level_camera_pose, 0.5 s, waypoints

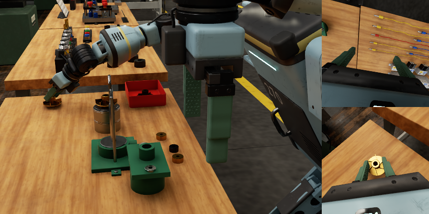R -384 476 1325, -65 71 27, 39 1 92, 37. L 46 189 419, 0 100 0, 13 0 -99, 110. Base. Camera 516, 0 37 93, 100 1 0
R404619581435571527539501592037 L511547355500600500513500401110 B500500500

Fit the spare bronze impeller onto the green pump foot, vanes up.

R404619581435571526539502592014 L512547355
